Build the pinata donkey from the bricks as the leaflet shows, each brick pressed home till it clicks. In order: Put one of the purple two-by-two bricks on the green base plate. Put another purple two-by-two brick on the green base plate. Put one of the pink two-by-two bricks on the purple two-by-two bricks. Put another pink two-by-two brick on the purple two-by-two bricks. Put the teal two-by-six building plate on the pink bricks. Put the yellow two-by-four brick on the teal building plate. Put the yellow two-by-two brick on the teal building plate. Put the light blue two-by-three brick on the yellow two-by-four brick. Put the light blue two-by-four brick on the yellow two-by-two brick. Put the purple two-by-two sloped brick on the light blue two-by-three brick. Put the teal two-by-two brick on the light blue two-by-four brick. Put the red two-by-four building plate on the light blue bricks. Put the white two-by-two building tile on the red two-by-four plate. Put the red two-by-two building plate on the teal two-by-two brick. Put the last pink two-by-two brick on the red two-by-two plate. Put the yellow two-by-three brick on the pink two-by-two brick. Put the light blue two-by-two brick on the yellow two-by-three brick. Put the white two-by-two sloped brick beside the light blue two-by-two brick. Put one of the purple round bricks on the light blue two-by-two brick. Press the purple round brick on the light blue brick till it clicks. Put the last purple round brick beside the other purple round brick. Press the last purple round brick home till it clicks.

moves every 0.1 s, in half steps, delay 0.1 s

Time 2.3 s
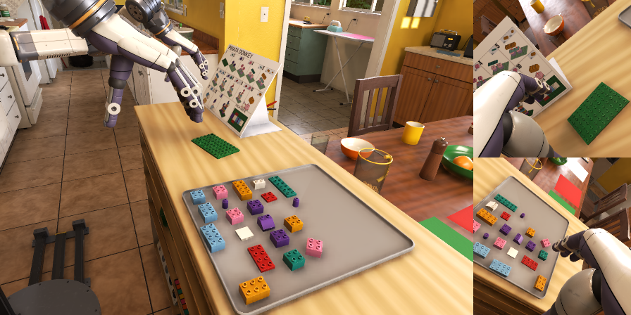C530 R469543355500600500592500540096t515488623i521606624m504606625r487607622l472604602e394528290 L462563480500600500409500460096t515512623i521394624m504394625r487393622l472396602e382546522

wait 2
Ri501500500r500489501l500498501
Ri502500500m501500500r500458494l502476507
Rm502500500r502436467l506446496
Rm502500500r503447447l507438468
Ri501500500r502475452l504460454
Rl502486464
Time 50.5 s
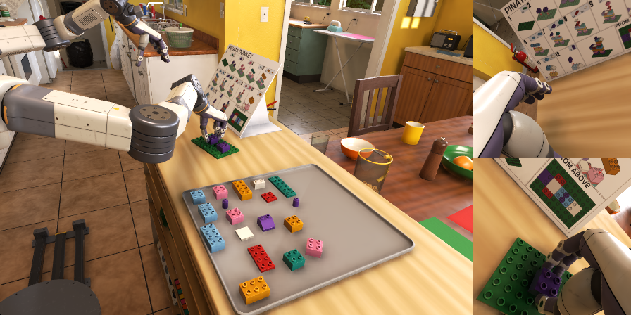C530 R481617489500600501575500566027t515525624i524567625m506566626r490543556l478542551e458567389 L424563528500600500431500428096t515512623i521394624m504394625r487393622l472396602e334546536

R500522500t505542480i497479492m499479490
R500526500t505543480i497478492m499478490
R500524500r499500499l501501500
hold
R500512500
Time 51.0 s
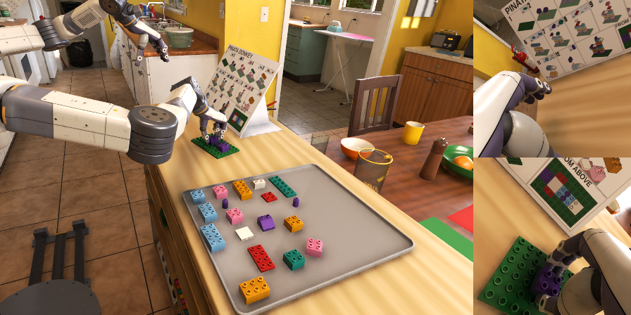C530 R481618489500600502575499566025t515526624i523566625m508566625r490543557l478541551e458568389 L424562528500600500431500428096t515512623i521394624m504394625r487393622l472396602e334546536

R500504500
hold
R500504500
hold
hold
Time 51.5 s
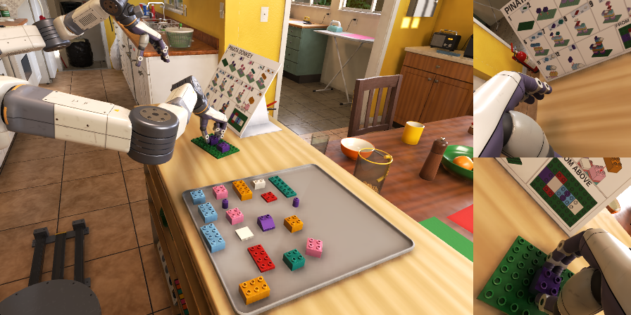C530 R481618489500600501576499566025t515526624i524566625m508566625r489543556l478542551e458568389 L424563528500600500431500428096t515512623i521394624m504394625r487393622l472396602e334546536

hold
R500502500t502523493i499489497m498488496
R500500500t500501500i500500501m500499500
Rt500498500i500502500m500502500
R500498500t500496500i499504500m501504500
R500480500t500493499i500508499m500508499r500499502l500499501
R502458496i500508500m499508500r500500504l501498505
R506440472500502500500t500497500i500504500m498504500r500499505l500499503
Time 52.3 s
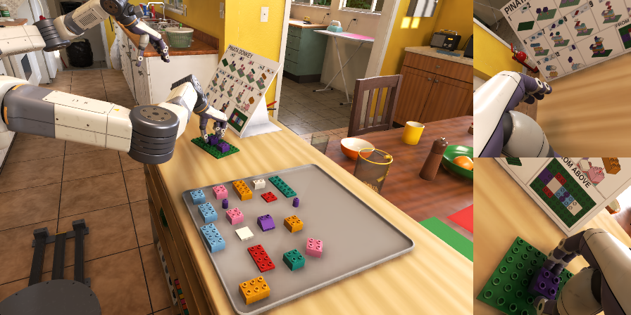C530 R481616489500600501575500566038t515520624i524572625m508572625r489542557l478542552e458568389 L425563528500600500431500428096t515512623i521394624m504394625r487393622l472396602e334546536

R512438442498504501500r501497505l501498505e508466447
R520448407498508501500t500502501i500498500r501498504l500499504e504468416
R525462390500508500500i500499500r500498503e497472398
R525476380500508500500r500500502e488478385
R526484377500506500500r500500502l501500501e481478385
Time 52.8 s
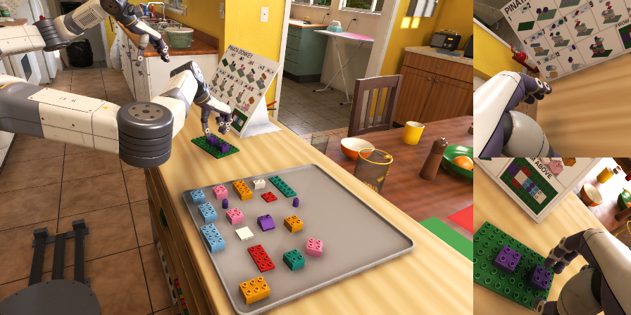C530 R485604471500600501578499562040t515519625i524574625m506575626r490540564l478539558e459561375 L425562528500600500431500428096t515512623i521394624m504394625r487393622l472396602e334546536

R526488377498506501500l501500501e474478390
R525492375498506501500r500500502e466476388
R525494375498508501500e459476392
R526498374500508500500e454472399
R528500376500508500500
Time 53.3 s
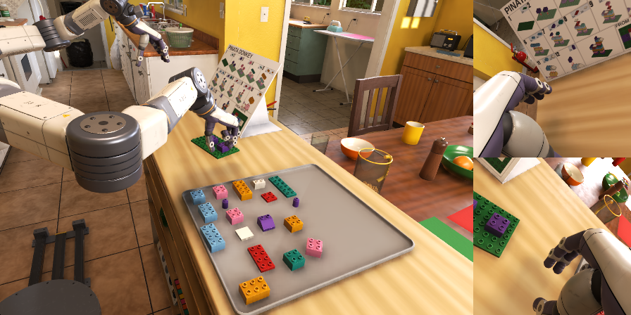C530 R491602442500600501582500558040t515520625i524574625m506575626r490540566l479539559e452556349 L425563528500600500431500428096t515512623i521394624m504394625r487393622l472396602e334546536

R528504376500506500500
R526506377498506501500
R526510377498506501500
R524516378500506500500
R525520382500508500500
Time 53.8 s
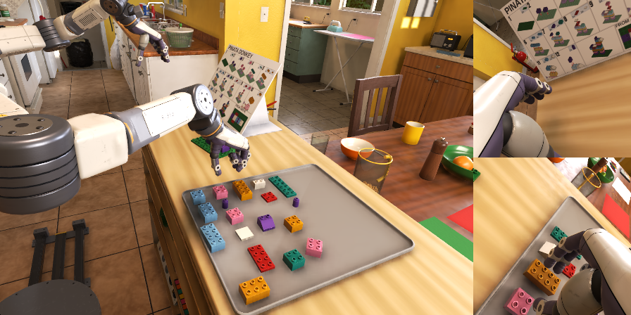C530 R497603413500600500585500553040t515520625i524574625m506575626r490540566l479539559e439548328 L424563528500600500431500428096t515512623i521394624m504394625r487393622l472396602e334546536

R523524393500508500500
R519528410500506500500
R514534435500504500500
R509534460498504501500
R505524482
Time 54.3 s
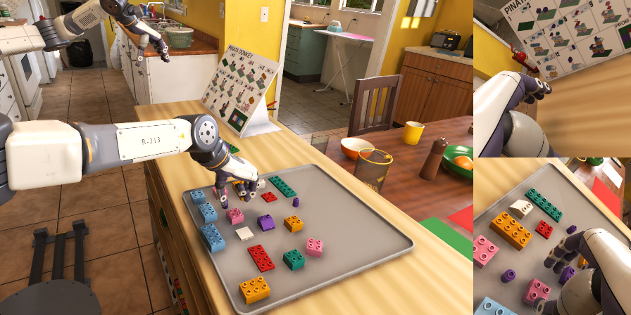C530 R502610391500600501587500549040t515520625i524574625m506575626r490540566l479539559e428542318 L424563528500600500431500428096t515512623i521394624m504394625r487393622l472396602e334546536

R501510494
R500502500
hold
hold
R498516501
R497532499
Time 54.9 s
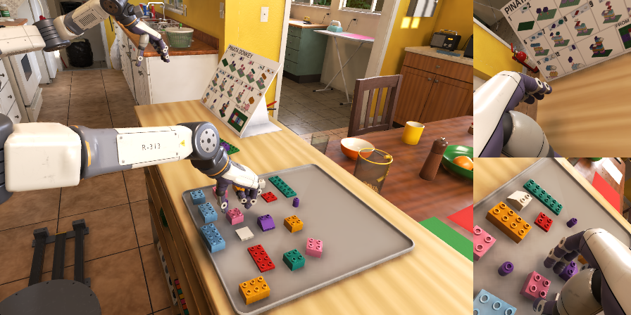C530 R502612390499600500588501548040t515520625i524574625m506575626r490540566l479539559e428542318 L424563528500600500431500428096t515512623i521394624m504394625r487393622l472396602e334546536

R497538499
R499528498
R500514500
hold
hold
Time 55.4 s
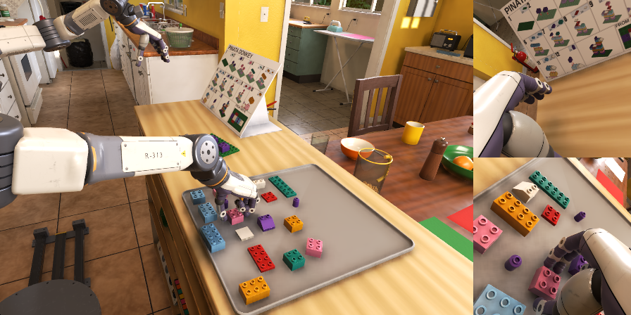C530 R501618390499600500588501548040t515520625i524574625m506575626r490540566l479539559e429542318 L425563528500600500431500428096t515512623i521394624m504394625r487393622l472396602e335546536

Rt500506500i500495500m500494500
hold
Ri500495500
Rt500505500i500495500m500494500
Rt499500500i500495500m500494500
Rt500504499i500499500m500498499
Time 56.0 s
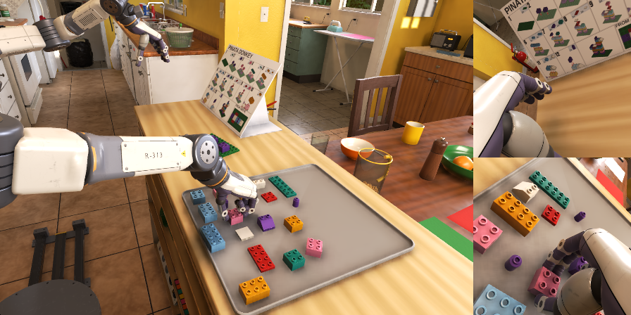C530 R501618390499600500588501548029t515524625i524568626m507568626r490540566l479539559e429542318 L425563528500600500431500428096t515512623i521394624m504394625r487393622l472396602e335546536

Rt500510497i500498499m500497498r500501498l500500499
Rt501517495i499496498m500496497r500500497l500500497
Rt501516496i499494498m499494497
Ri499492498m499492497r500500497
Rt501513497r500500497l501501498
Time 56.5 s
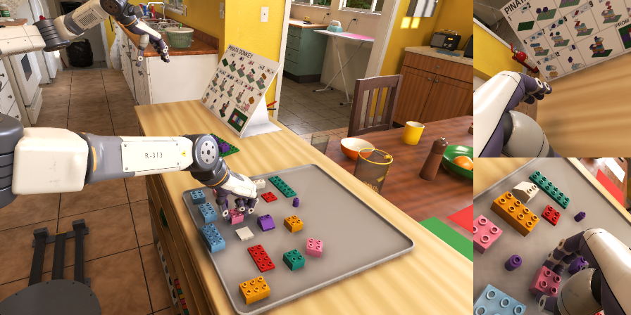C530 R501618390499600500588501548027t515527624i524569625m506568625r490540563l479539557e429542318 L425563528500600500431500428096t515512623i521394624m504394625r487393622l472396602e335546536

Rl501501498
R500496500t501514497r500500497l501501498
R500482500m500493498r500500497l500500498
R499462503
R498440518501498497500r500501497l500500498
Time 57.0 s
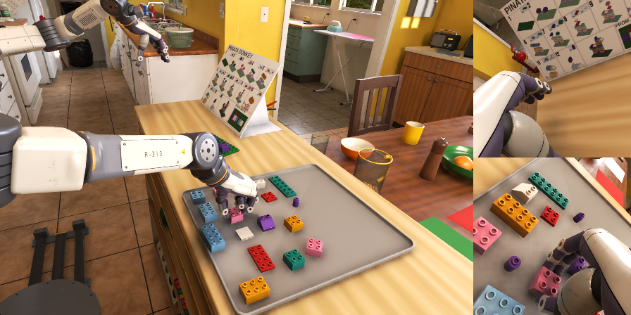C530 R501616390499600500588501548027t515526624i524568625m506568625r491540559l479540554e429542318 L425563528500600500431500428096t515512623i521394624m504394625r487393622l472396602e334546536

R495430539501496497500
R493438572500494500500
R490454596500492500500r499501499l500501499
R487470614500492500500
R487478617500492500500
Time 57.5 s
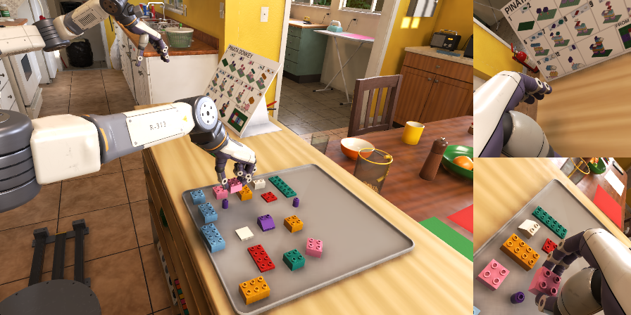C530 R500603404501600500585499552027t515526624i524568625m506568625r490541557l479541552e432544321 L424563528500600500431500428096t515512623i521394624m504394625r487393622l472396602e334546536

R485486618500492500500r500501499l500501499
R487490617500492500500
R485494618500494500500e558528579
R486496620502494499500
R487500617502494499500
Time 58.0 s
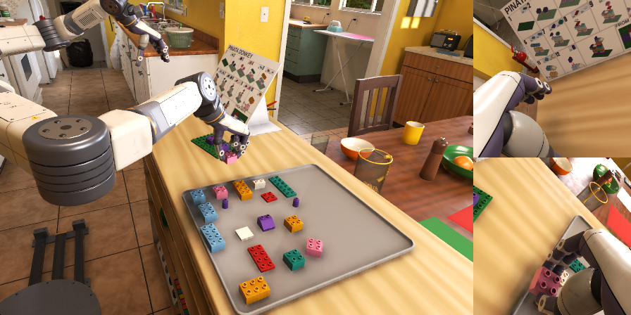C530 R497600432500600500582500557027t515526624i524568625m506568625r490542556l478542551e446553337 L425562528500600500431500428096t515512623i521394624m504394625r487393622l472396602e335546536

R485504618500492500500
R486508615500492500500
R485510618502492499500
R488518612502494499500
R486522605502494499500
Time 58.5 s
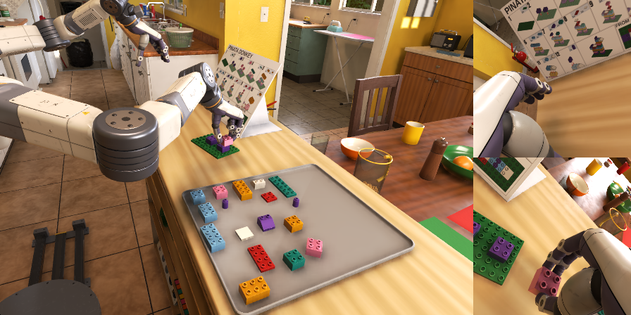C530 R493601459500600501579499562027t515526624i524568625m506568625r490542556l478542551e456558360 L425563528500600500431500428096t515512623i521394624m504394625r487393622l472396602e335546536

R488530587500494500500
R491534566500494500500e507510560
R495534539e503508537
R499530520502498499500
R499520506
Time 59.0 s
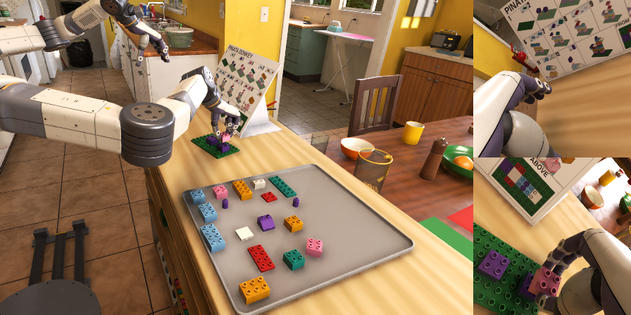C530 R491608476500600501576499565027t515526624i524568625m506568625r490542556l478542551e459562377 L425563528500600500431500428096t515512623i521394624m504394625r487393622l472396602e334546536

hold
hold
hold
R500504500
R502508499499498503500
R502512499
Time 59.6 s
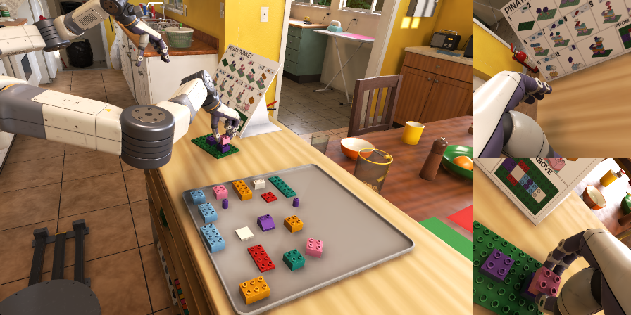C530 R491611477500600501576499565027t515526624i524568625m506568625r490542556l478542551e459563377 L424563528500600500431500428096t515512623i521394624m504394625r487393622l472396602e334546536

R500510500
R498508501500500500500
hold
Rt502514496r500501500
hold
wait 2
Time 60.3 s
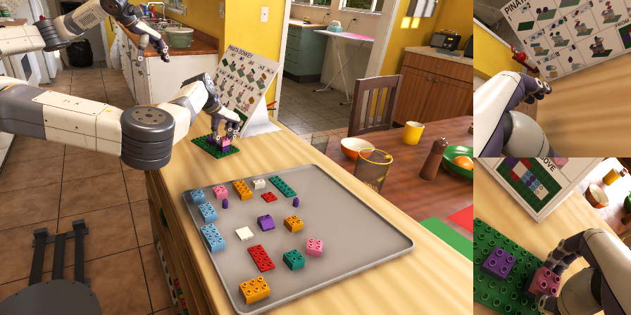C530 R491612477499600501576500566027t515526624i524568625m506568625r490543556l478542551e459564378 L424563528500600500431500428096t515512623i521394624m504394625r487393622l472396602e334546536

R500508500t503519495i499490498m500491497
R500516500t504532488i498484495m499484494r500500501l500499501
R500522500t506542481i497478493m499479491
R500526500t506542480i497478492
R502526499r499500499
R500520500t506542480l501501499
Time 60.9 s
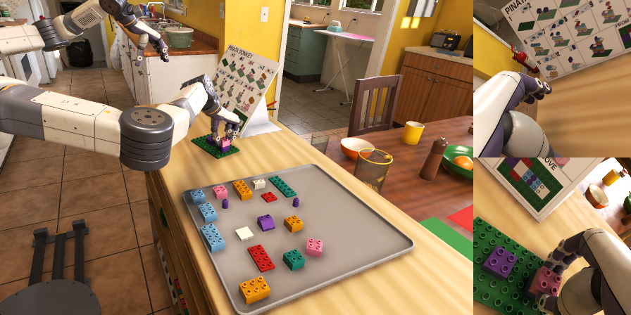C530 R491613477500600502575499566025t515527624i523567625m507567625r490543557l478541552e458565378 L424562528500600500431500428096t515512623i521394624m504394625r487393622l472396602e335546536

R500512500
R500504500
R500502500
hold
hold
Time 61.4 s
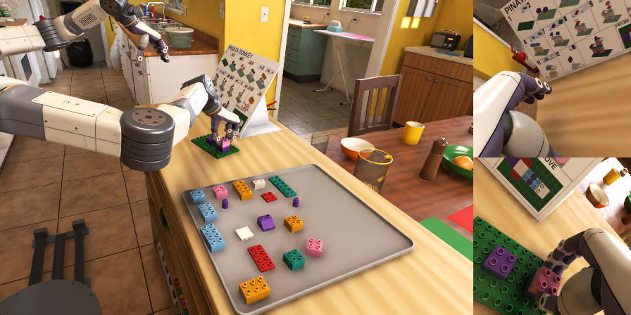C530 R491613477499600501576500566025t515527624i523567625m507567625r489543556l478542551e458565377 L424563528500600500431500428096t515512623i521394624m504394625r487393622l472396602e334546536

R500502500t504533487i498483495m499484494
R501500502t501512497i499494498m500494498
Rt500499500i500501500m500501500
R500496500t500497500i500503500m500503500
R500480500t500496500i500505500m500505500
R501462497500498500500t500493500i500508500m500508500r500498504l500498504
R500450486500488500500t500494500i500505500m500505500r500499504l500499503
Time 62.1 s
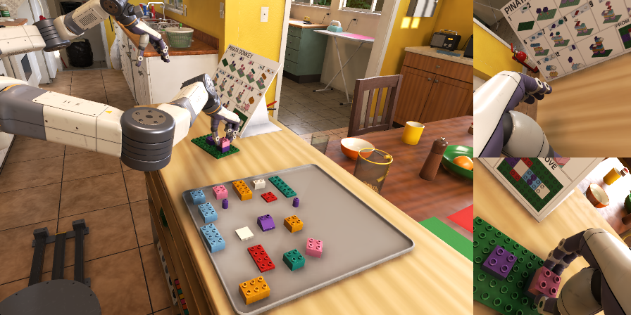C530 R491612477499600501576500566032t515524624i523570625m507570625r489543556l478542551e459564378 L425563528500600500431500428096t515512623i521394624m504394625r487393622l472396602e334546536

R501454468500476500500t500497500i500501500m499502500r500498507l501498506
R503462450500464500500m499499500l500499503
R501476437500460500500t500501500r500500504l500500503
R500486428500458500500m500499500r500500502l500500502
R500490425500458500500r500500502
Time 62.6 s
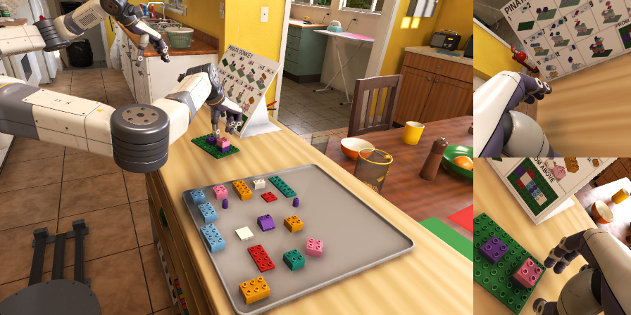C530 R491603469499600501561500579041t515519624i523574625m506575625r490541563l478540557e458560368 L425563528500600500431500428096t515512623i521394624m504394625r487393622l472396602e334546536

R501492422500458500500
R502496420500458500500r500500502l501500501
R500500418500458500500
R500502418500458500500
R500504418500458500500l500499501
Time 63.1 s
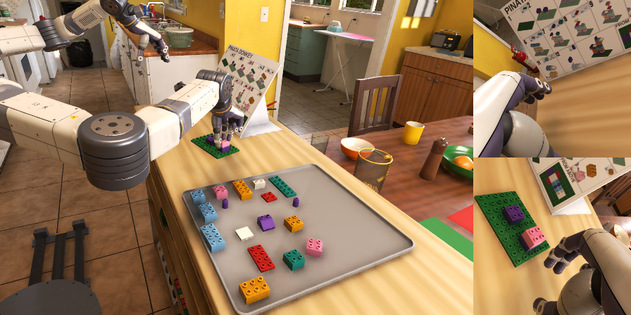C530 R491601450500600501531500595040t515519624i523574625m506574625r490541566l479540559e453557351 L424563528500600500431500428096t515512623i521394624m504394625r487393622l472396602e334546536

R500506418500458500500
R500510418498458501500
R502512420500458500500
R501516422500458500500
R502520424499456498500
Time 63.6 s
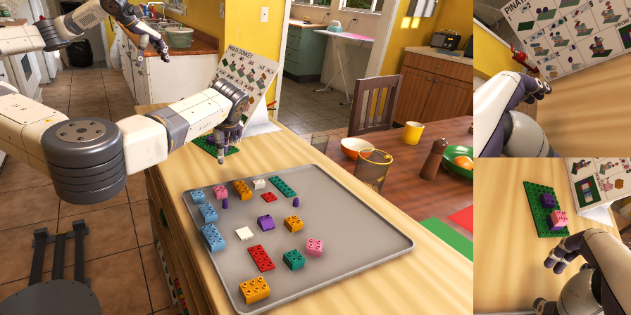C530 R491603431500600500498500600040t515519624i523574625m506574625r490541566l478539560e448555340 L424563528500600500431500428096t515512623i521394624m504394625r487393622l472396602e334546536

R501524430499458498500
R499530438498460501500
R501534451498466501500
R501534468500474500500
R502524484500484500500
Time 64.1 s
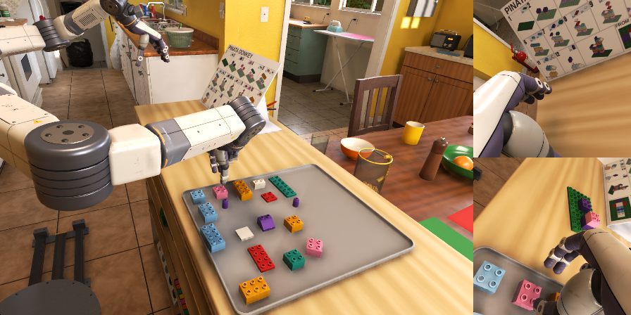C530 R492609415500600500465500594040t515519624i523574625m506574625r490541566l478539560e446555337 L424563528500600500431500428096t515512623i521394624m504394625r487393622l472396602e334546536

hold
R500502500
hold
hold
R500518500
R500534500
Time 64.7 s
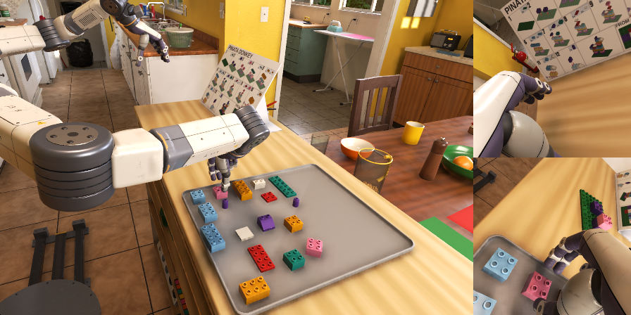C530 R492612413500600500459500591040t515519624i523574625m506574625r490541566l478539560e446555338 L424563528500600500431500428096t515512623i521394624m504394625r487393622l472396602e334546536

R500538500
R503528501
hold
R500506500
hold
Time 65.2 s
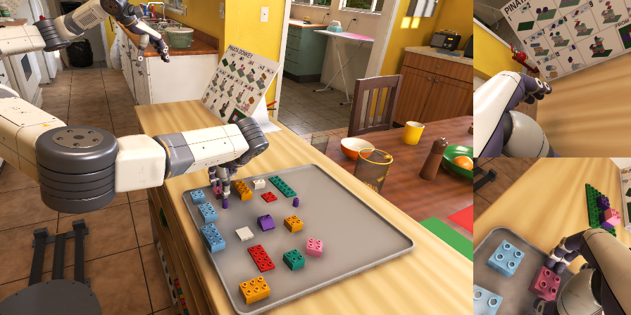C530 R492618413500600500459500591040t515519624i523574625m506574625r490541566l478539560e447557338 L425563528500600500431500428096t515512623i521394624m504394625r487393622l472396602e334546536

hold
hold
Rt500505500i500496500m500495500
hold
Ri500496500m500495500
Rt500504500i500496500m500495500
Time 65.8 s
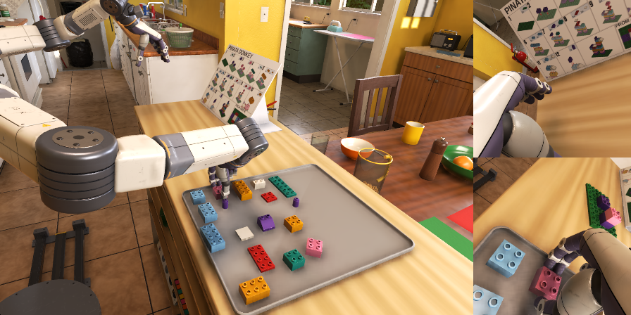C530 R492618413500600500459500591033t515523624i523571625m506571625r490541566l478539560e447557338 L425563528500600500431500428096t515512623i521394624m504394625r487393622l472396602e335546536

Rt500504500i500496500m500495500
Rt500499500i500496500m500499500
Rt500503499i500499500m500499499
Rt500509498i500498499m500496498r500500498l501501498
Rt501516497i500496499m500494498r500500497
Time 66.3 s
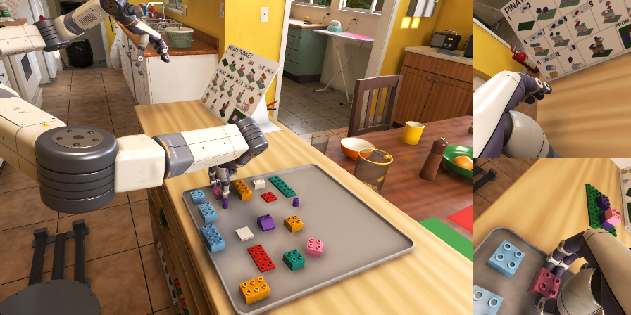C530 R492618413500600500459500591030t515523625i524567625m506568626r490541566l478539560e447557338 L424563528500600500431500428096t515512623i521394624m504394625r487393622l472396602e334546536

Rt501515497i499494499m500493498l501501497
Ri499493499m500492498r500500497
Ri499492498r500500497l501500498
Rl500500498
Rt501514496i499493498r500500497l500500498
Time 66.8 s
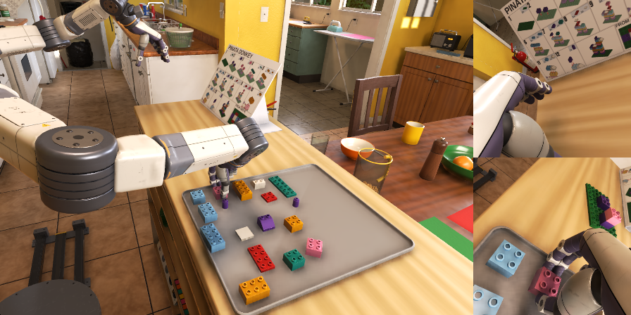C530 R492618413500600500459500591027t515526624i524568625m507567626r490541562l479540556e447557338 L424563528500600500431500428096t515512623i521394624m504394625r487393622l472396602e334546536

R500490500
R500472500r500501497l500501498e501486497
R500452507500506500500
R497440517500514500500
R493444533500524500500r500501498l500501498
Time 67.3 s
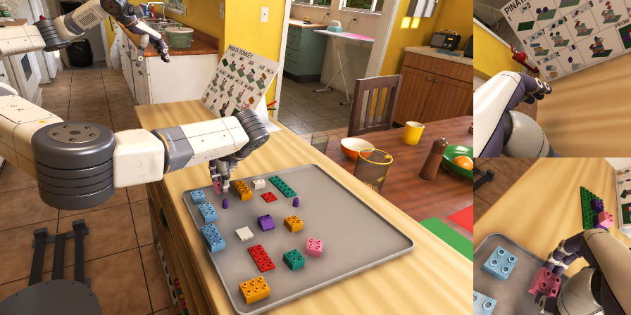C530 R492612414500600500461500592027t515525624i523567625m507567626r490541558l478541553e447555338 L425563528500600500431500428096t515512623i521394624m504394625r487393622l472396602e334546536

R492454553500532500500
R490466572500538500500
R488476583500540500500r500501499
R487482585500540500500
R487486588502540499500
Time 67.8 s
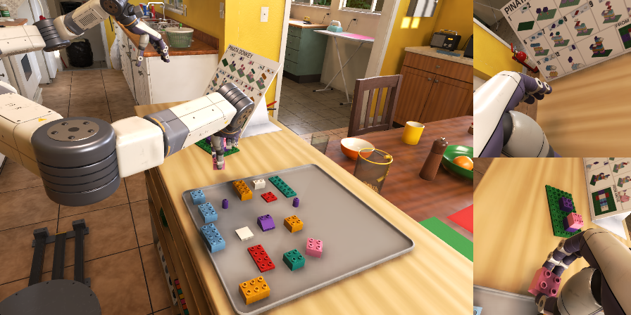C530 R490603428500600500488500599027t515525624i523567625m507567626r490542557l478542551e447554339 L425563528500600500431500428096t515512623i521394624m504394625r487393622l472396602e335546536

R486490591502540499500
R486492594503540501500
R487494595501540502500
R485498597500542500500
R486500594500542500500e526508567
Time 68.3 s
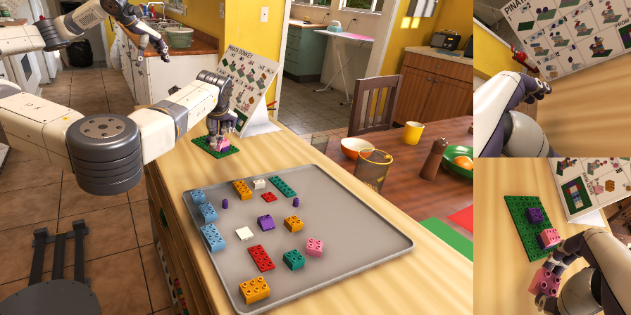C530 R487601450500600500520500598027t515525624i523567625m507567626r490543556l478542551e452557349 L425563528500600500431500428096t515512623i521394624m504394625r487393622l472396602e335546536

R486502594502542499500e524504573
R486504594502542499500e523506581
R485508592500540500500
R487512588500540500500
R489516584500540500500
